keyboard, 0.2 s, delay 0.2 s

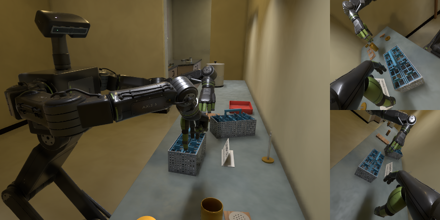R 79 318 689, 1 100 1, 44 -1 90, 77, tips 15 0 125, 24 93 126, 6 93 126, -10 40 66, -21 39 59. L 176 341 1015, -1 100 0, 26 0 97, 77, tips 15 -1 124, 24 -93 126, 6 -93 125, -10 -41 66, -22 -39 59. Base. Camera 530, -1 29 96, 100 3 0

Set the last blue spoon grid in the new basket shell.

L> d13 r7 w43 k1 q3 x1
